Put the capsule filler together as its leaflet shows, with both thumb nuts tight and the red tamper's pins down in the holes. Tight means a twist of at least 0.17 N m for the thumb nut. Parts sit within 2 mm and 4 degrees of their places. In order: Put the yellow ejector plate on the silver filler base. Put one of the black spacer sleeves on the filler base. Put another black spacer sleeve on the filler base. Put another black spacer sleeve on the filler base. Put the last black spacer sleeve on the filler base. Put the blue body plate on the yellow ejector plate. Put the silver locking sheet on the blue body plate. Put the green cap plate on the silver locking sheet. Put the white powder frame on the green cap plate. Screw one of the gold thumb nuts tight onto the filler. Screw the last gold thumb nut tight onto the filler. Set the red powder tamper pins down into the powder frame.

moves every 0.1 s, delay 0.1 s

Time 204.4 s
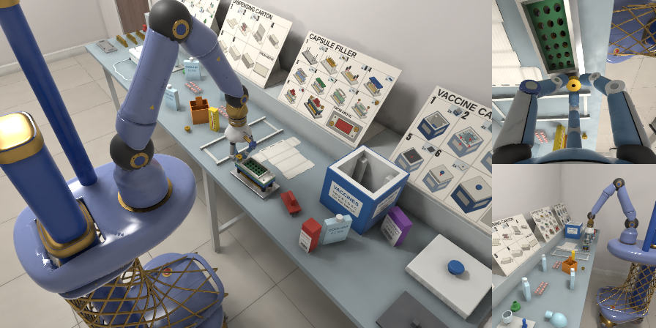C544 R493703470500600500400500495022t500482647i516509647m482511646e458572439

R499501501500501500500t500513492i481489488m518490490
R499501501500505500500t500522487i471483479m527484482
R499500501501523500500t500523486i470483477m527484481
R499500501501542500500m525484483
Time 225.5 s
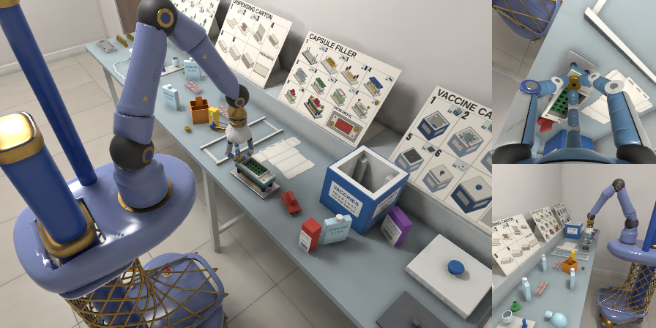C544 R493704470500600500585500553017t500483646i515508646m486507645e447575455

R499500502501552501500
R499501503501553501500
R499501503501552501500
R499501503500552501500
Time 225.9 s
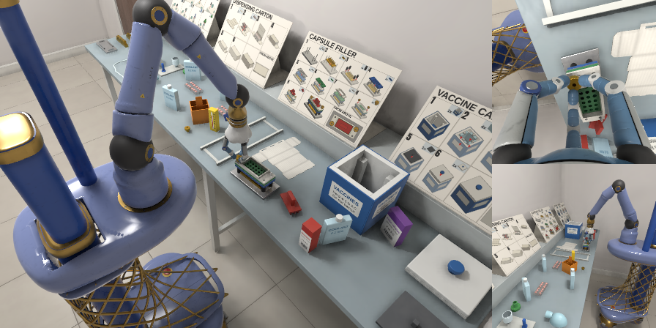C544 R493704470500600500597500476016t500484645i514509646m486507645e442577462

R499501503500552501500i472481478e487510518
R499503503500553501500t500518489i473484480m525487482
R498504502500553501500
R498504502501553501500i475485481m527486481
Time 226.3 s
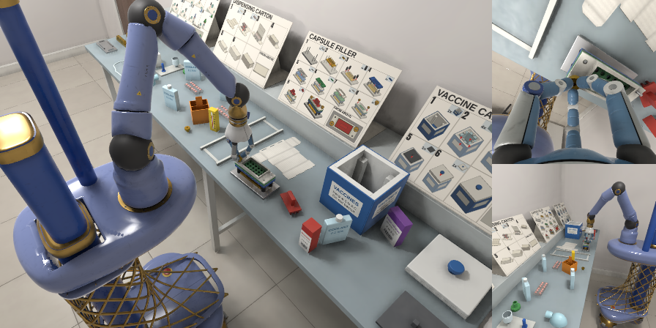C544 R494703470500600499550499414010t500490643i511507644m486506645e436581468

R498504502501552501500e489514519
R498504502500552501500
R497505503500552501500
R497505503501553502500
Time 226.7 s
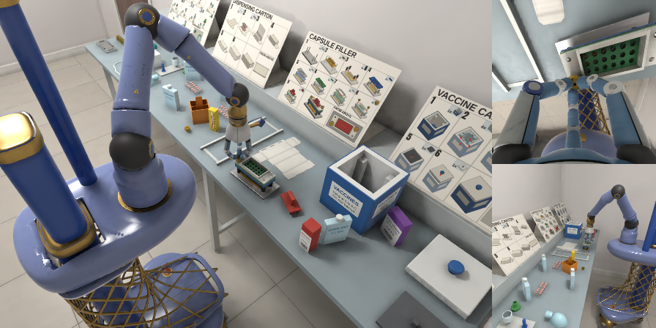C544 R494703470501600499474500403010t500490643i512507644m486506645e431587476

R497505503501553502500
R497505503500552502500e491519517
R497505503500552502500e491520517
R497505504501549501500e493517513
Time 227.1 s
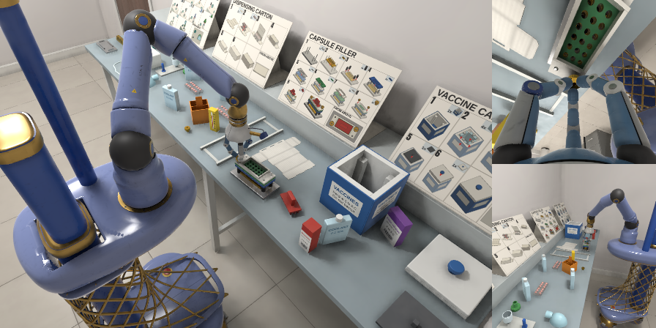C544 R494703469501600499413500451010t500489643i512506645m487506645e427594482

R497505503501531501500e496511508
hold
hold
hold
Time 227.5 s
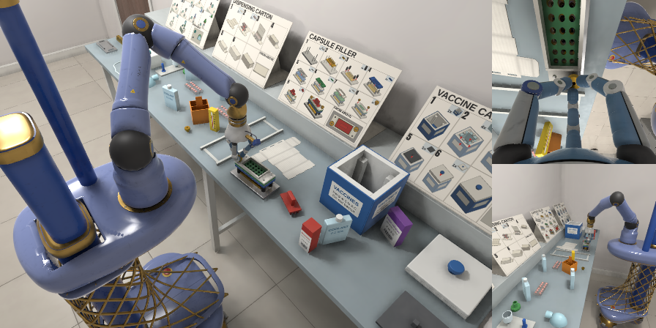C544 R494703469501600499403501477010t500488643i512505644m487505645e425596484

Rt500516491i476488483m523489483
R498505504500495501500t500506497i487494492m513495492
R498505504500477501500t500494502i501502500m499503500
R498505503501458501500t500490503i506505502m494506502
R498505503501450501500t500488504i507507502m492506502
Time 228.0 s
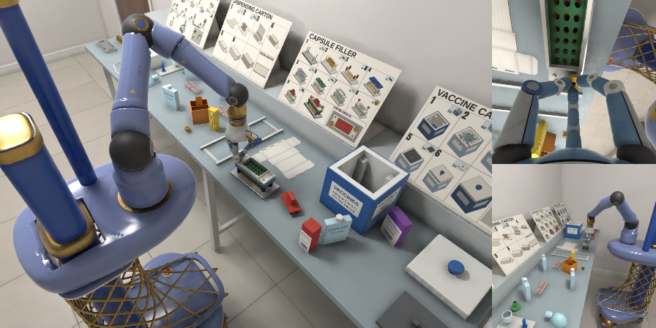C544 R494703470501600499410501455011t500488643i514506644m488506644e427593481

R499504502500448500500t500487505i507507503m492505503e510487489
R500504501500447500500t500496502i507505504m497502501e510488489
R500503500500448500500t500501500i507502504e512487486
R500501500501448500500m501499500
